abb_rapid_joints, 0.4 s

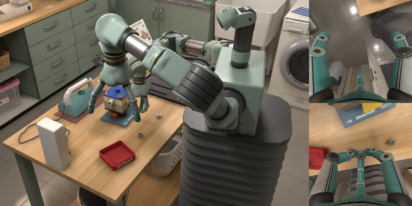R joints 82 32 -87 112 -133 111 12, 449 -119 115, 0 0 -100, -86 -51 0, 19, tips 0 -16 145, 16 9 147, -15 10 147. L joints -7 133 31 101 -85 121 -102, 347 356 476, 0 0 -100, 0 -100 0, 142, tips 0 82 147, 71 -41 147, -71 -41 147. Torso joints 433. Base. Camera 12 1121 1060, 23 -79 -57, -96 -28 0
T_ROB_R: MoveAbsJ [81.7,32.4,-87.2,111.6,-133.3,110.8,12.2], vmax, fine, tool0;
T_ROB_R: g_MoveTo 19.4;
T_ROB_R: Set_thumb [0.0,-16.2,145.4];
T_ROB_R: Set_index [16.4,9.4,147.1];
T_ROB_R: Set_middle [-15.0,9.9,146.5];
T_ROB_L: MoveAbsJ [-6.5,133.0,31.4,101.4,-84.9,121.2,-101.7], vmax, fine, tool0;
T_ROB_L: g_MoveTo 142.1;
T_ROB_L: Set_thumb [0.0,82.0,146.6];
T_ROB_L: Set_index [71.1,-41.0,146.5];
T_ROB_L: Set_middle [-71.1,-41.0,146.5];
Set_torso [432.6];
Set_base [0.0,0.0,0.0];

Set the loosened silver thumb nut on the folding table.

T_ROB_R: MoveAbsJ [69.0,31.8,-87.4,114.7,-145.0,109.0,39.8], vmax, fine, tool0;
T_ROB_R: g_MoveTo 4.5;
T_ROB_R: Set_thumb [0.0,-7.0,140.8];
T_ROB_R: Set_index [-4.4,1.0,136.1];
T_ROB_R: Set_middle [3.9,2.7,136.5];
Set_base [-0.1,-0.1,0.0];
